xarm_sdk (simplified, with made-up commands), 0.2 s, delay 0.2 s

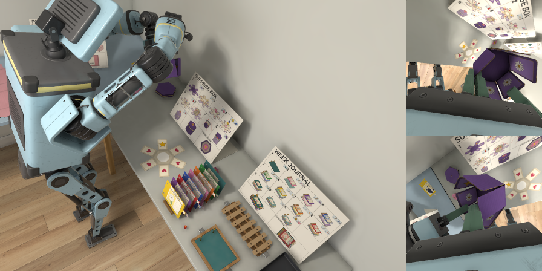R 518 -11 437, 5 20 -98, -19 -96 -21, 0. L 502 50 370, -10 -62 -78, 31 -76 57, 5. Base. Camera -120 -1046 1267, 46 49 -74, 82 -56 13
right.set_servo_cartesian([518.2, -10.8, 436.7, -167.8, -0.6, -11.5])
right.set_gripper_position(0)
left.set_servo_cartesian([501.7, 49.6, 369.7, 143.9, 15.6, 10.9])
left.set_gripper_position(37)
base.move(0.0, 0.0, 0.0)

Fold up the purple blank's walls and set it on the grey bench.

right.set_servo_cartesian([514.0, -30.3, 460.5, -167.7, -0.6, -11.4])
left.set_servo_cartesian([501.6, 49.7, 369.6, 143.9, 15.6, 10.9])
left.set_gripper_position(0)
base.move(-0.1, -0.1, 0.0)
